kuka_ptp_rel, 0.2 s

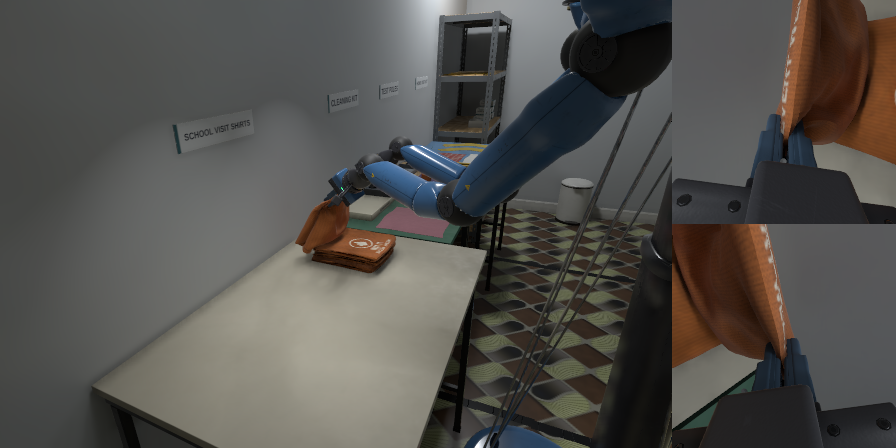R joints 14 20 90 17 -61 -107, 708 -310 215, 77 8 -63, 63 -1 78, 7. L joints -34 35 63 -10 -46 -63, 708 -170 216, 73 -34 -60, -63 1 -77, 8. Torso joints 772. Base. Camera 166 894 619, 41 -83 -37, -90 -43 -3

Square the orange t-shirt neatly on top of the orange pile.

R: PTP_REL {A1 0.70, A2 -3.63, A3 2.51, A4 1.20, A5 1.77, A6 -1.43}
R: GRIP(5.2)
L: PTP_REL {A1 -1.25, A2 -3.56, A3 3.23, A4 -2.19, A5 1.19, A6 1.95}
L: GRIP(4.5)
